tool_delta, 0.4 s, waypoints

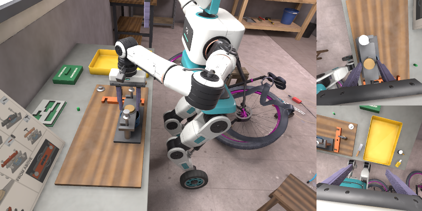R -39 334 1060, 0 100 0, -6 0 100, 128. L -83 542 611, 0 100 0, -100 0 1, 58. Base. Camera 656, 4 65 76, 100 -7 0

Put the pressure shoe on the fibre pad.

R500500500 L476542480500500500490 B499500500
